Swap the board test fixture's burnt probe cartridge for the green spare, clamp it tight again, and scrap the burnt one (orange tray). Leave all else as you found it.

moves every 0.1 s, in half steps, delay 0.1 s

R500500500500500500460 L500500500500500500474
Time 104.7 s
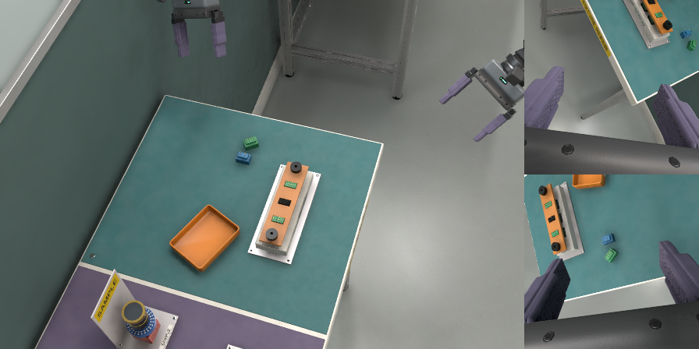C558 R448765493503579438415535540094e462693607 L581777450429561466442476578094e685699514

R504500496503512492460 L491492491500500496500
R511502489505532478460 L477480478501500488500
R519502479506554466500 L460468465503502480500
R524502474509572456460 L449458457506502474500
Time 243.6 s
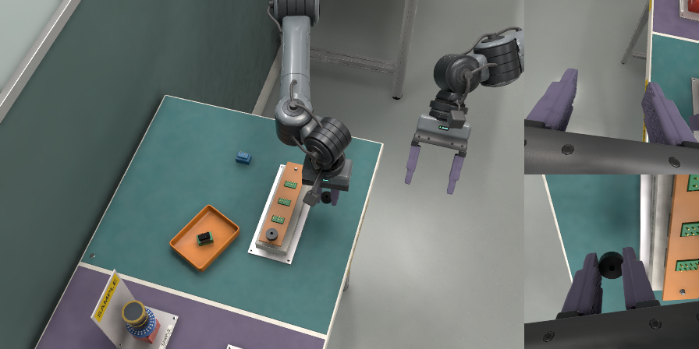C558 R513804423500600500403500522025e501743506 L560770407476566429405500532069e653739489

L500490500e502478500
Le500494500
hold
hold
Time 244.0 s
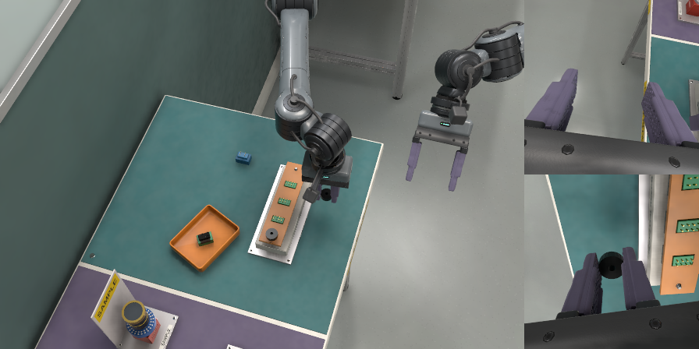C558 R513803423500600500403500522025e500738506 L560768407476566429405500532069e653733489

hold
R487498519
R471498542
R458500563502500498500
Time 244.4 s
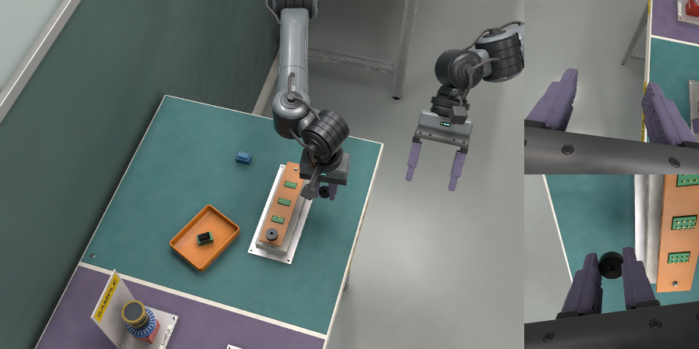C558 R511802426500600499402500522025e500739508 L560768407476566429405500532069e653733489

R449500575
R445502579
R449510573
R467524546
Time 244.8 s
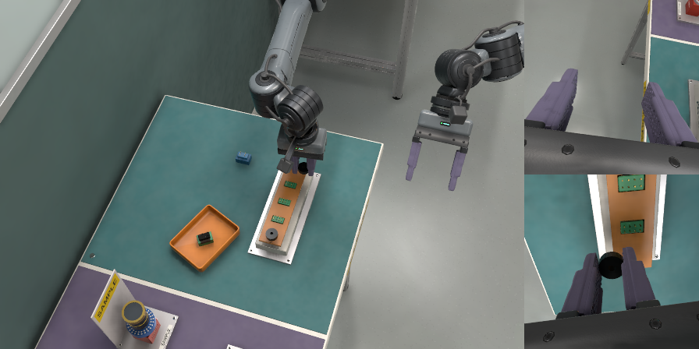C558 R499802442501600500403501522025e505747521 L560768407476566429405500532069e653733489

R487532519
R496522504
R500508500500502500500
hold
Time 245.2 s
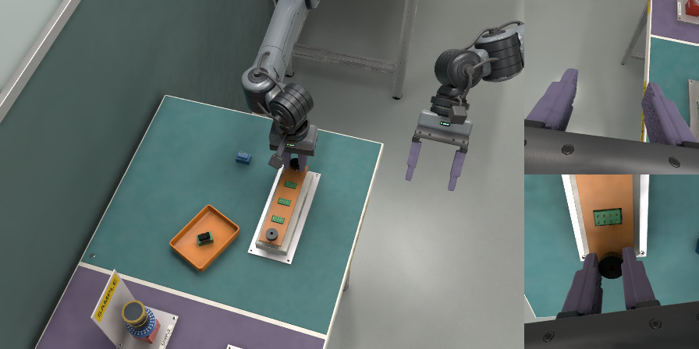C558 R496808446500600500403500522025e502750527 L560768407476566429405500532069e653733489

hold
R500504500
R500510502
R500510502
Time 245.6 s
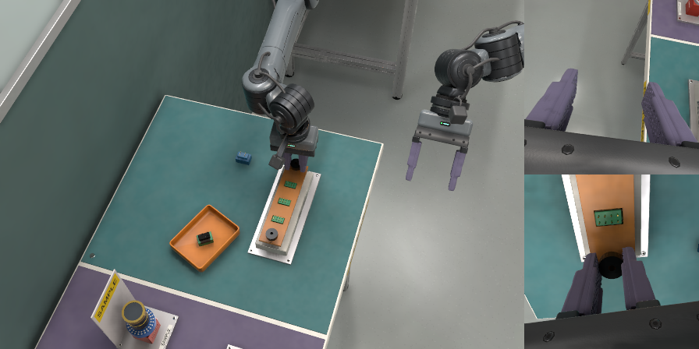C558 R497808446500600500403500523025e502750527 L560768407476566429405500532069e653733489

R500508500
R500506498
R500506498
hold
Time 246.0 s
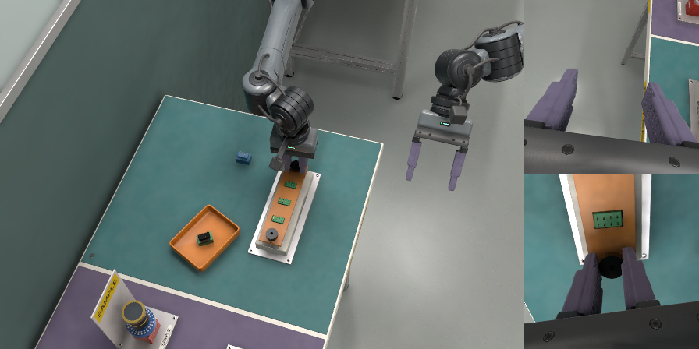C558 R497810446500600500403500523025e500750527 L560768407476566429405500532069e653733489

hold
R500502500500544500500
R500502500500588500500
R500502500500602500500
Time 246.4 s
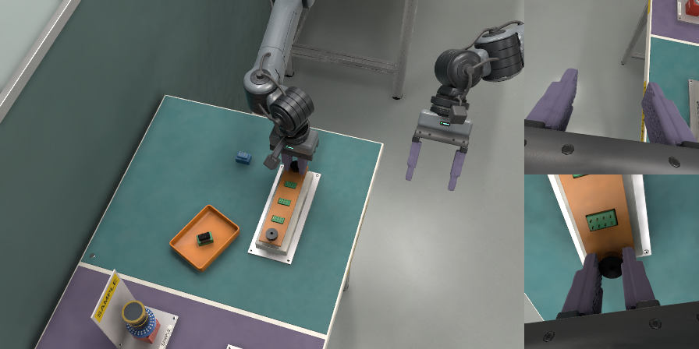C558 R496810446500600500411500545024e500750528 L560768407476566429405500532069e653733489

R500502500500604500500
R502502498500604500500
R502502498500604500500
R502502498500606500500
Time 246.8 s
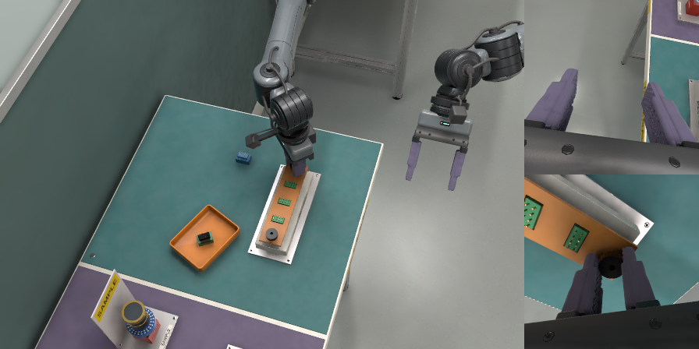C558 R496810447500600500468500595024e502752533 L560768407476566429405500532069e653733489

R502502498500606500500
R502502498500604500500
R502502498500604500500
R502502496500604500500
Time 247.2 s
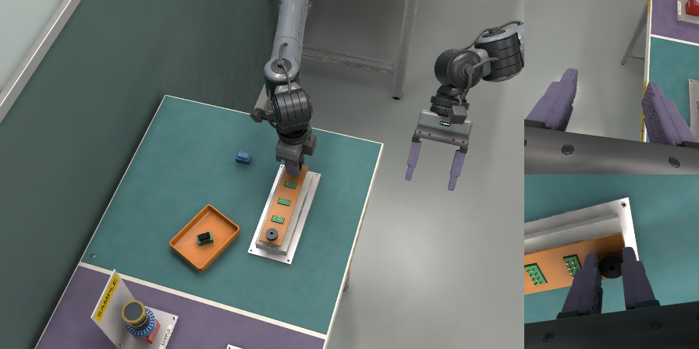C558 R496810447500600500545500589024e502753536 L560768407476566429405500532069e653733489

R502502496500604500500
R500502496500604500500
R500502496500606500500
R500502496500606500500
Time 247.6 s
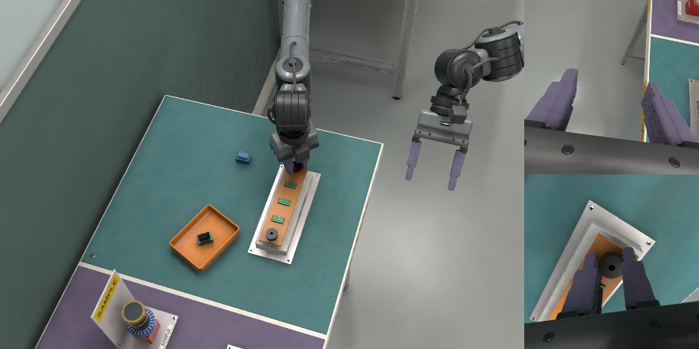C558 R497810447500600501595500531024e502753537 L560768407476566429405500532069e653733489

R500502496500604500500
R500502496498604500500
R500502496498606502500
R498502496500606502500
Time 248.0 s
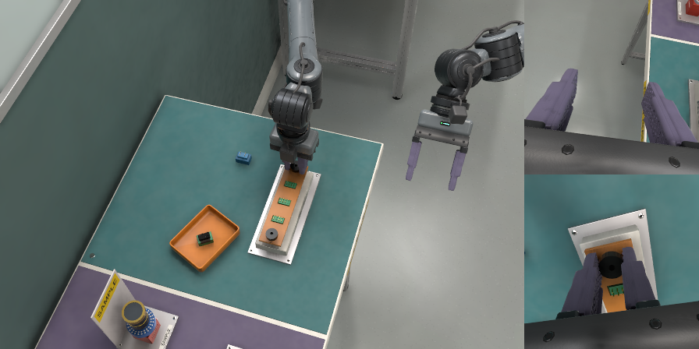C558 R497810447500600501588500453024e502753536 L560768407476566429405500532069e653733489

R498502496500604500500
R498502496500604500500
R498502496500604500500e508492470
R498502496500604500500
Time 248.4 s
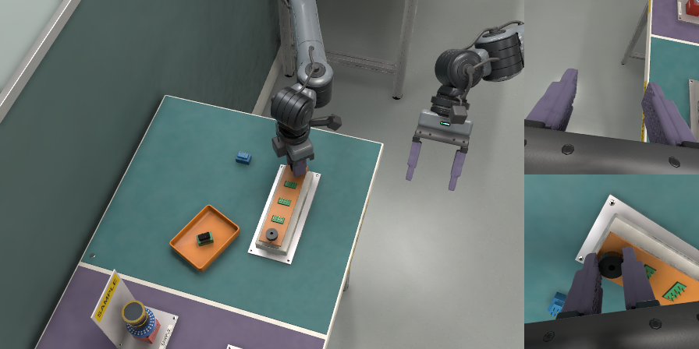C558 R497810447501600500529500404024e502752533 L560768407476566429405500532069e653733489

R498504498500604500500
R498504498500606502500
R498502498500606500500e509492483
R498502498500604500500e507496492
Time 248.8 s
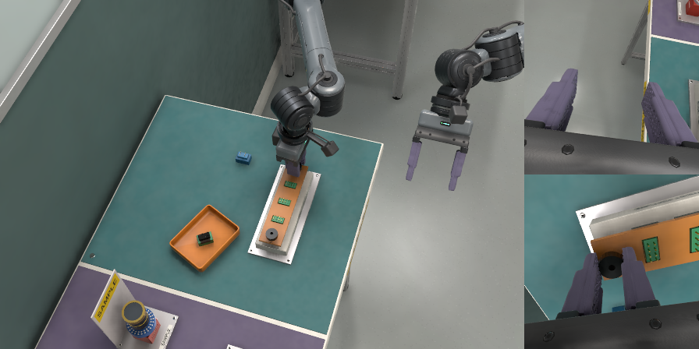C558 R497810447500600500452500412024e504750527 L560768407476566429405500532069e653733489

R498500498500604500500e502498498
R498500500500606500500e498500502
R498498500500604500500e496500500
R498498500500604500500e496498498
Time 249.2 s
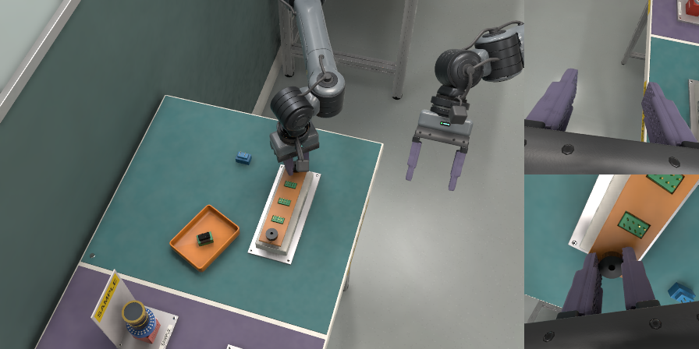C558 R497810446500600500404500473024e505749526 L560768407476566429405500532069e653734489

R500496500500604500500e496498500
R500496500500604500500e496496496
R500494500502596500500e497494490
R500494500500560500500
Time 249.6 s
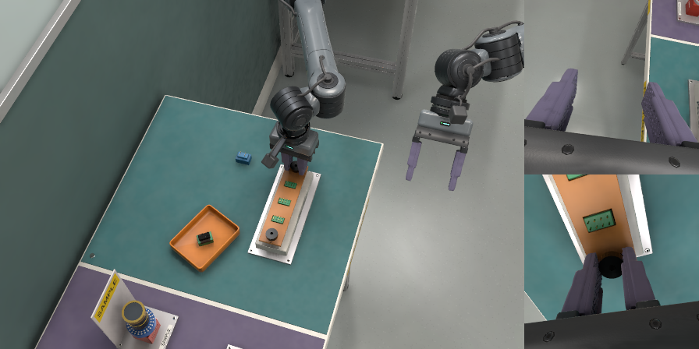C558 R497810447500600500413500549024e505749525 L560768407476566429405500532069e653734489

hold
hold
R500500500500500500500
hold
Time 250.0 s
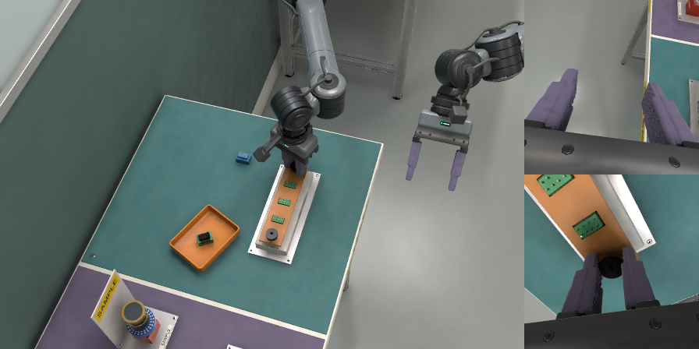C558 R496810447500600500423500564024e506749525 L560768407476566429405500532069e653733489

hold
hold
R500500502500500500510
hold
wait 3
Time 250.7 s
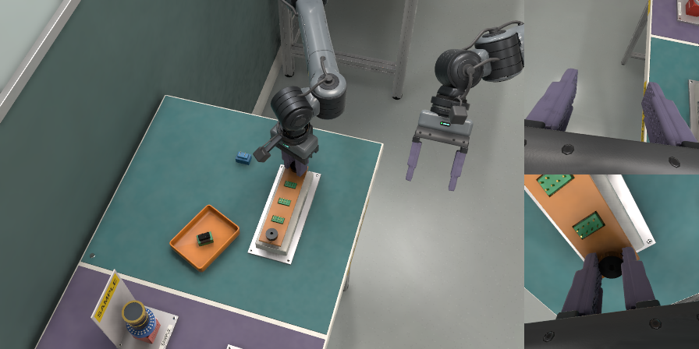C558 R496810447500600500423500564024e506749525 L560768407476566429405500532069e653733489

hold
R500500498500496500500
R500498498500462500500
R500494498500418500500
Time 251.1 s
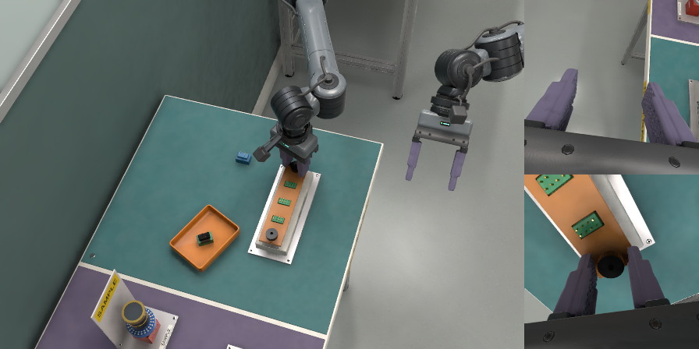C558 R496810447500600500422500563034e506749525 L560768407476566429405500532069e653733489

R500496500502396500500
R500500500500392500500
R500500500498392498500
R500500502500392498500
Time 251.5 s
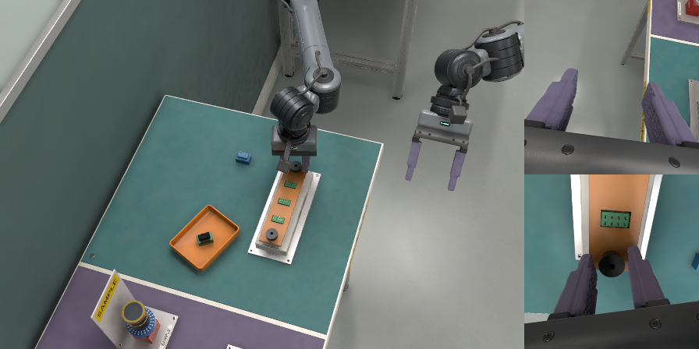C558 R497810446500600500400500496034e503750529 L560768407476566429405500532069e653733489

R500500500500392500500
R500500498498392500500
R500502500500394498500
R500500500500394500500
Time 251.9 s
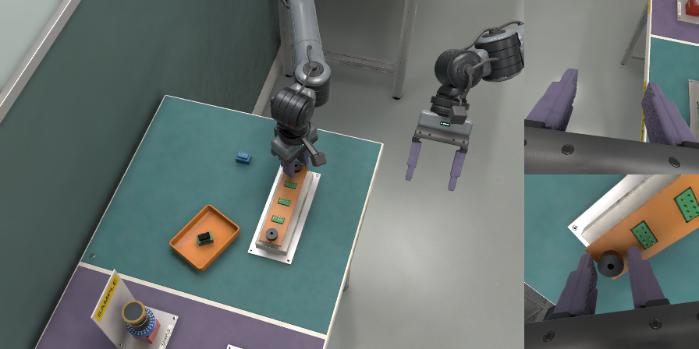C558 R496810446500600500436500423034e502752534 L560768407476566429405500532069e653733489

R500500500498392500500
R500500500500392498500
R500500500500392498500
R500500500500392500500
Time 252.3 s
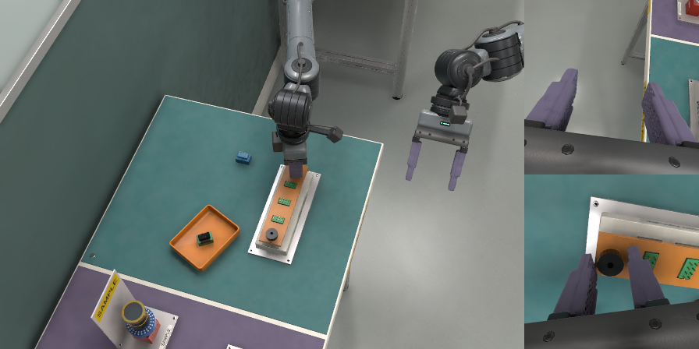C558 R496810446500600500514500401034e502753536 L560768407476566429405500532069e653733489

R500502502500392500500
R500502500500394500500
R500500498500394498500
R500500500500392498500
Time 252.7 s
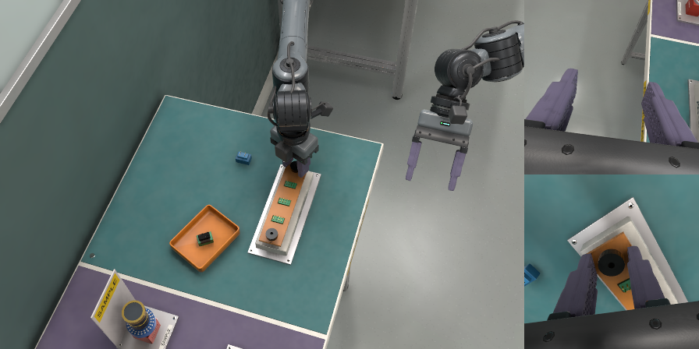C558 R497810446500600500582500443034e502753537 L560768407476566429405500532069e653733489

R500500500500392500500
R500500500500392500500
R500500498500392500500e495494478
R500500500500394500500
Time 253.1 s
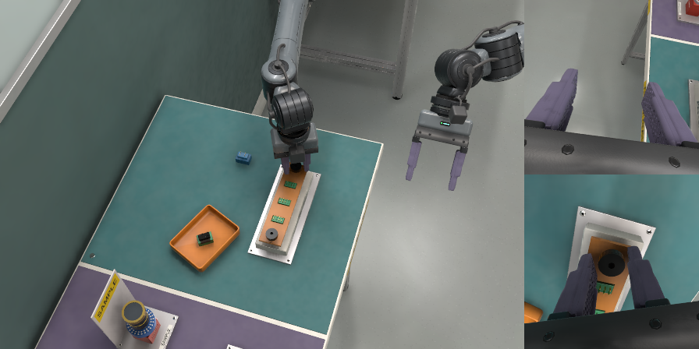C558 R496810446500600500597500523034e502752535 L560768407476566429405500532069e653733489

R500500500500394500500
R500500500500392498500
R500500500502392500500
R500500500500392500500
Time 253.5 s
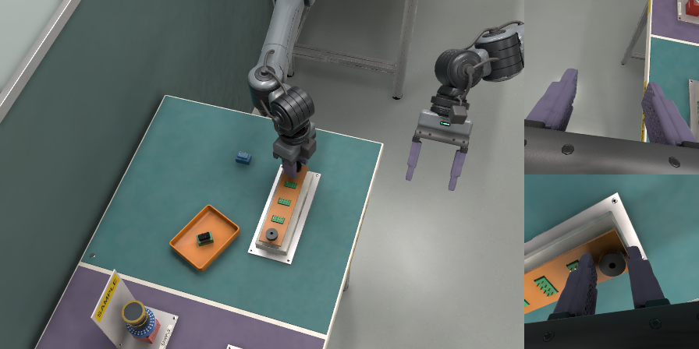C558 R497810446500600500548500587034e500751530 L560768407476566429405500532069e653733489

R500502500500392500500e491492485
R498502500500394500500e496496494
R502500500500392500500e500498496
R500500500500392500500e502498498
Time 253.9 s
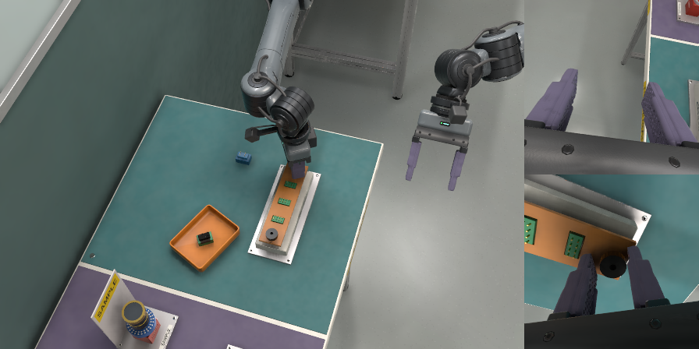C558 R496810446500600500478500598034e498749526 L560768407476566429405500532069e653733489

R500500500500392500500e502500500
R500500500500394500480e502500502
R500500500500422500500
R500500500500460500500e500500502
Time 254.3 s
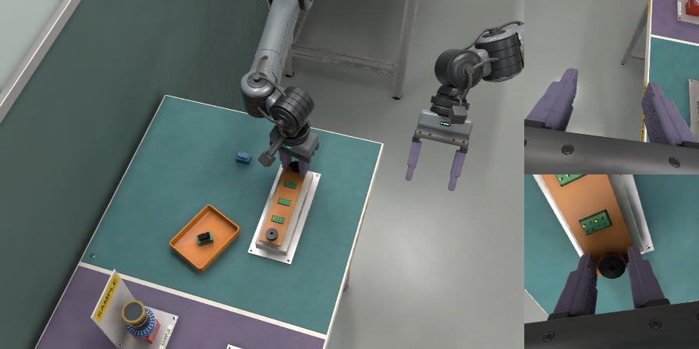C558 R496810446500600500409500541034e498749526 L560768407476566429405500532069e653733489

R500500500500484500500
hold
hold
hold
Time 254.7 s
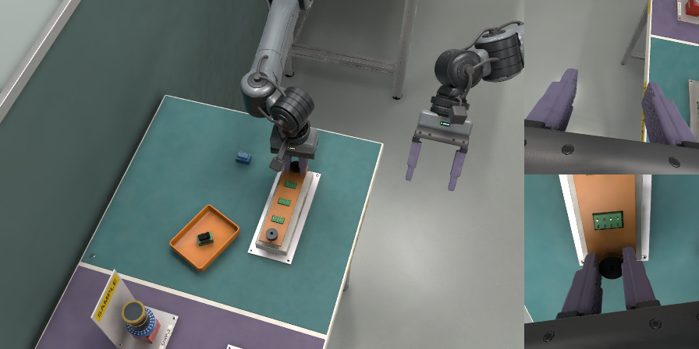C558 R496810446500600500403500523025e498749526 L560768407476566429405500532069e653733489

hold
R500500502500546500500
R500502502500594500500
R502502502500610500500
R502502500500610500500
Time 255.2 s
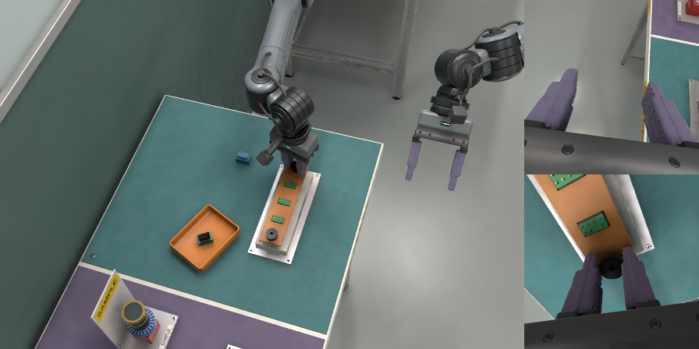C558 R496810446500600500422500563025e499750529 L560768407476566429405500532069e653733489

R502502500500610498500
R502502500500610498500
R504502500500610500500
R504502498500610500500
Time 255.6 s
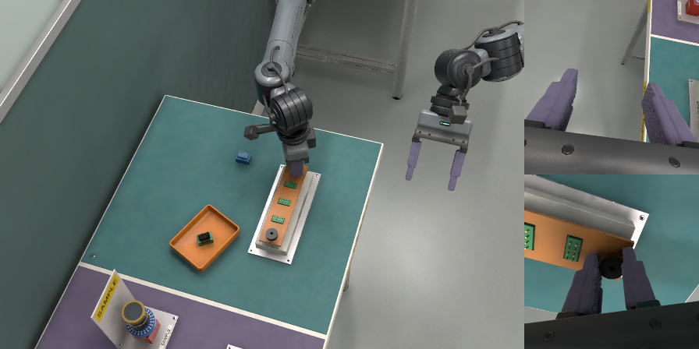C558 R496810447500600500494500600025e501752533 L560768407476566429405500532069e653733489

R504502498500610498500
R504502496500610500500
R502502496500610500500
R502502496498610500500
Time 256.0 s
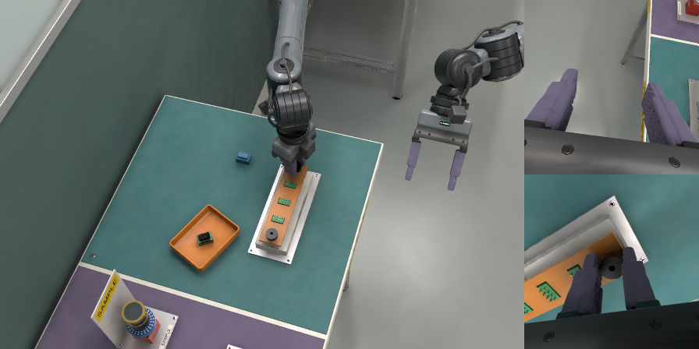C558 R496810447500600501570500572025e502753536 L560768408476566429405500532069e653733489

R502502494498610500500
R502502494498612500500
R500502494498610500500
R500502494498610500500
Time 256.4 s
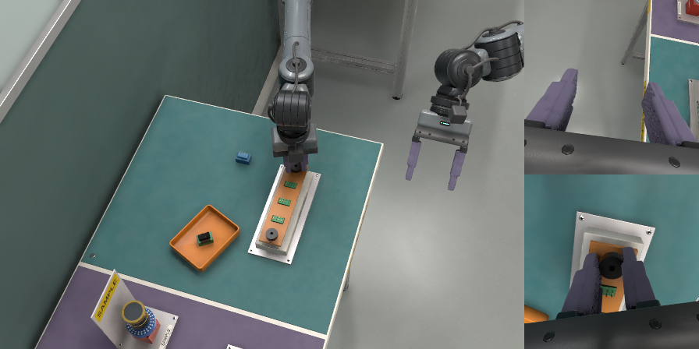C558 R497810447500600501600500507025e502753537 L560768408476566429405500532069e653733489

R498502494498610502500
R498502494498610500500
R498502494500612502500
R496502494500612502500
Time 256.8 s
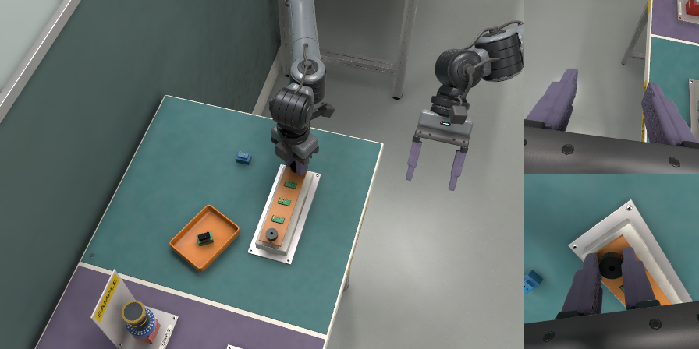C558 R497810447501600501565500424025e502752535 L560768407476566429405500532069e653733489

R496502496498610502500
R496502496500610502500
R496502496500610500500
R496502498500612502500e514486465
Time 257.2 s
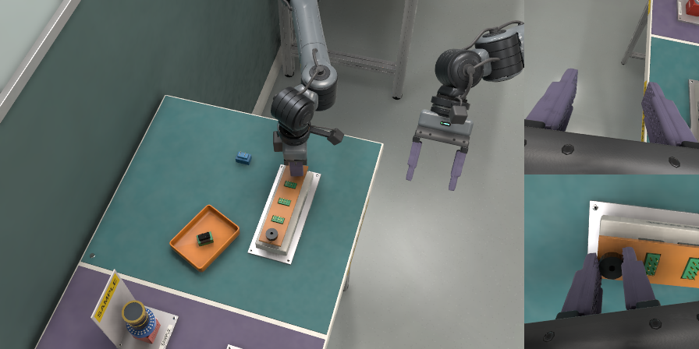C558 R497811447501600500487501401025e503751531 L560768407476566429405500532069e653733489

R496502498500612502500e514488469
R496502500500610500500e509494485
R496502500500610500500e504498496
R498502500500610500500e502500500
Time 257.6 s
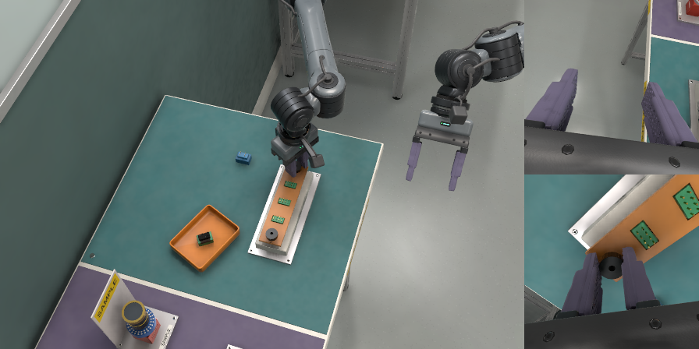C558 R497811446500600500418501443025e505749526 L560768407476566429405500532069e653733489

R498502502500610500500e502498498
R498502502500610500500e502498500
R500502502500610500500e502498500
R500502502502602500510e505496492
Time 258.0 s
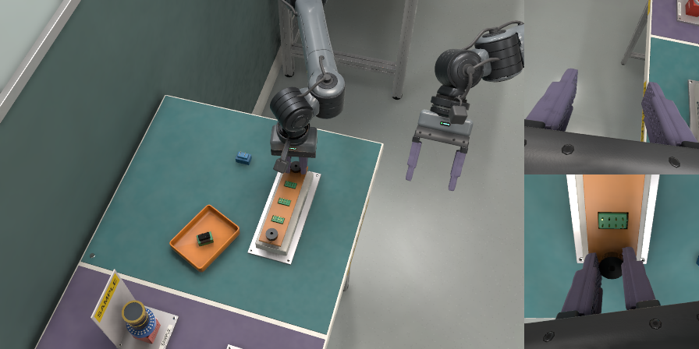C558 R497811446500600500403500523025e505749525 L560768407476566429405500532069e653733489

R500502502502570500500
R502502500500536502500
R502502500
R500500500500494500500
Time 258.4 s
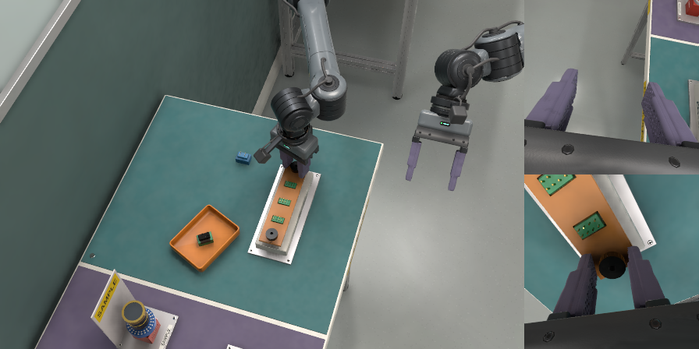C558 R497811446500600500423500563035e507748524 L560768407476566429405500532069e653733489

R498500500500454500500
R498500500500412500500
R500500500500394500500
R500500500500392500500
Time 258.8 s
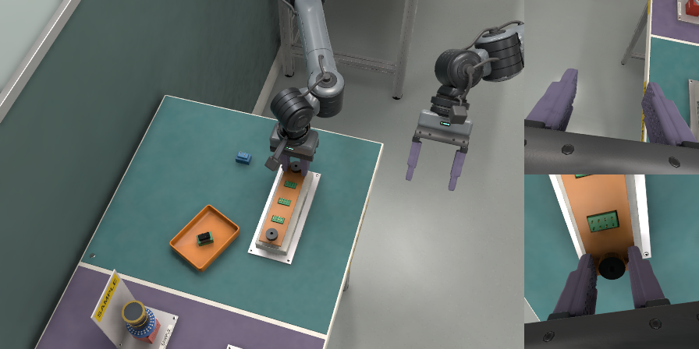C558 R497811446500600500403500523035e505749526 L560768407476566429405500532069e653733489

R500500500500392500500
R500500500500392498500
R500500500500394498500
R500500500500394498500
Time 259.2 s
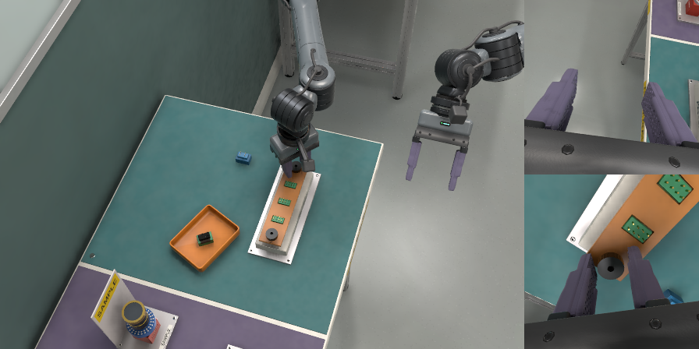C558 R497811446500600501418500443035e503751531 L560768407476566429405500532069e653733489

R500500502498392498500
R500500500498392500500
R500500500500392500500
R500500500500392500500
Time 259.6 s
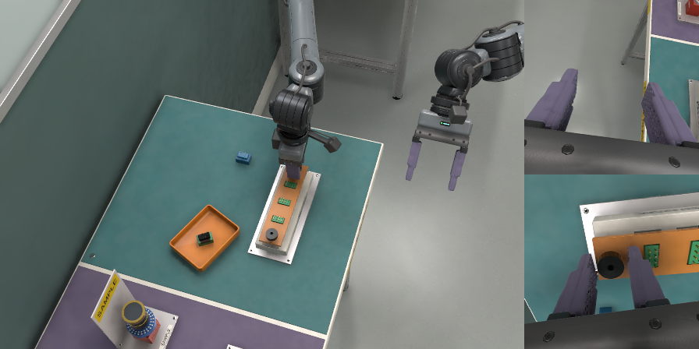C558 R497811446500600500487500401035e502752535 L560768407476566429405500532069e653733489

R500500500500394498500
R500500500500394498500
R500500500500392500500
R500500500500392500500
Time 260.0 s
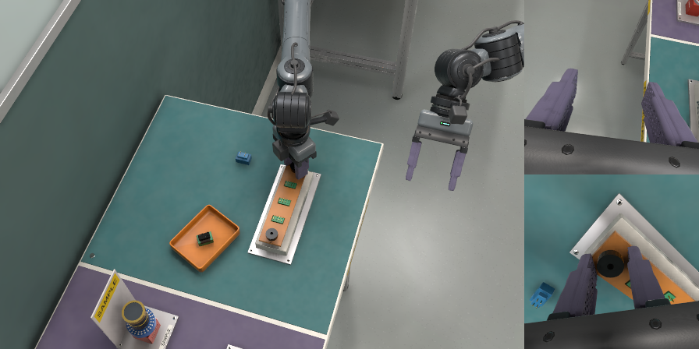C558 R497811446500600500564500423035e502753536 L560768407476566429405500532069e653733489

R500500500500392498500
R500500500500392498500
R500500500500392500500
R500500500500392500500
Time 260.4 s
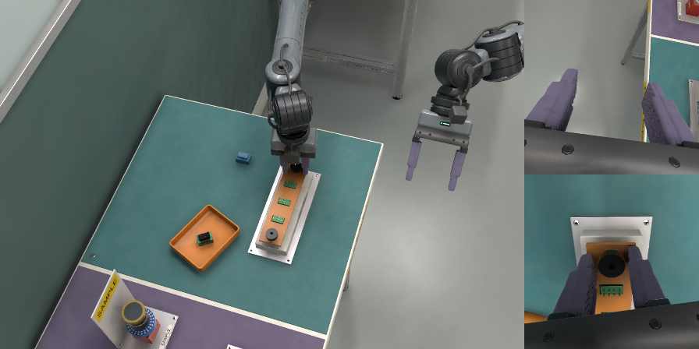C558 R496811447500600500600500496035e502752536 L560768407476566429405500532069e653733489

R500500498500394500500e493494478
R500500500500394500500
R500498500500392500500
R500500500500392498500
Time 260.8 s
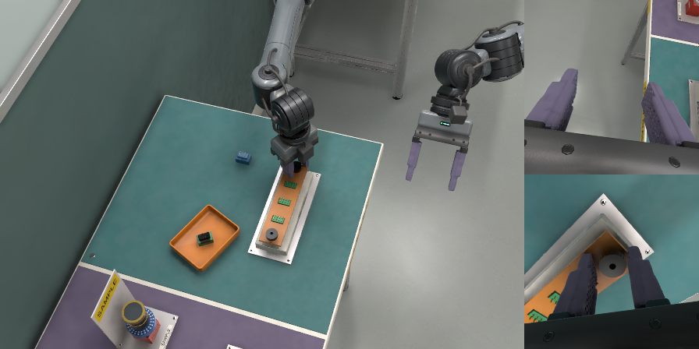C558 R496811446500600500570500571035e500751532 L560768407476566429405500532069e653733489

R500500500502392498500
R500500500500392500500
R500500500500394500500e491494485
R500500500500394500500e498498494
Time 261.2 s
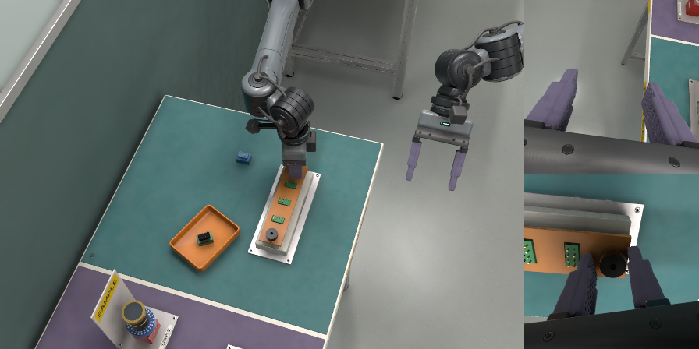C558 R496811446500600500494500600035e498749527 L560768407476566429405500532069e653733489

R502500500500392500500e500498496
R500500500500392500500e500498500
R500500500500392500500e502500502
R500500500500398500479e502500502
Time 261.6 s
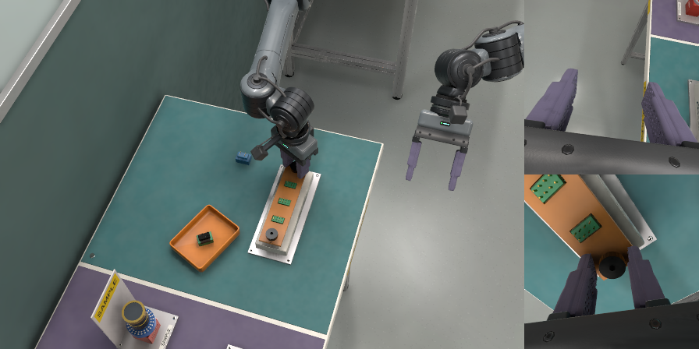C558 R496811446500600500423500563035e497749526 L560768407476566429405500532069e653733489

R500500500500430500500
R500500500500466500500e502500500
R500500500500486500500
hold
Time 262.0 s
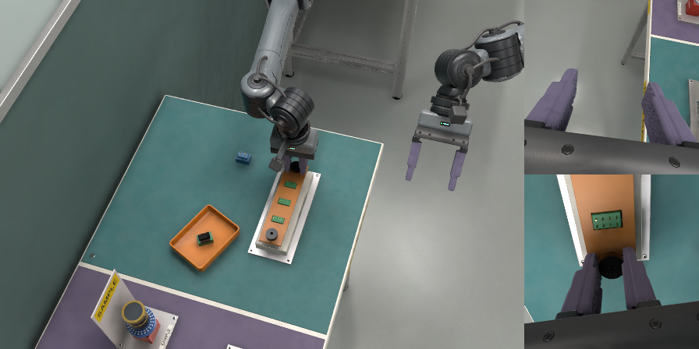C558 R497811446500600500403500523025e498749526 L560768407476566429405500532069e653733489

R500500500
hold
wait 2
R500500500500548500500
R500500500500594500500
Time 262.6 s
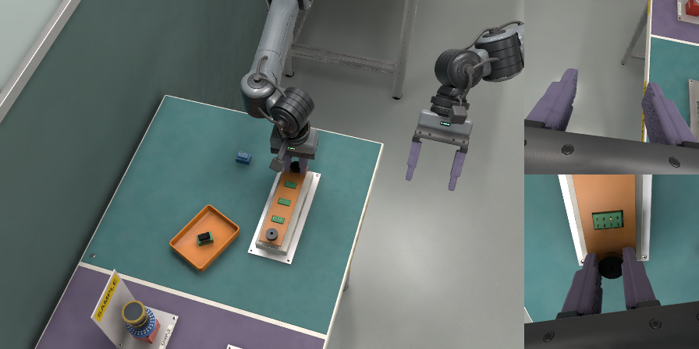C558 R497811446500600500404500527025e498749526 L560768407476566429405500532069e653733489

R500500500500608500500
R500500500500608500500
R500500498500610500500
R502500498500610500500
